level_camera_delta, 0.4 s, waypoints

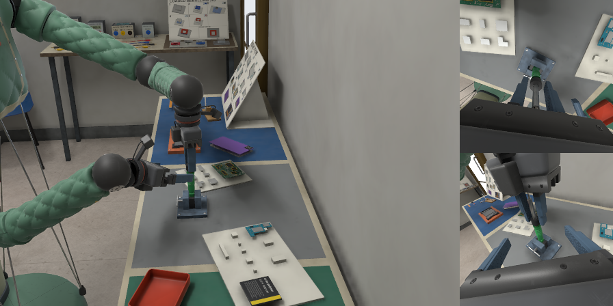R -165 597 1191, 57 37 74, 79 0 -61, 110. L -119 602 1245, 0 100 0, 28 0 -96, 33. Base. Camera 743, -1 42 91, 100 2 0

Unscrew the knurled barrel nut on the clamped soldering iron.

R500500500500500500500 L500500500500598500500 B499500500
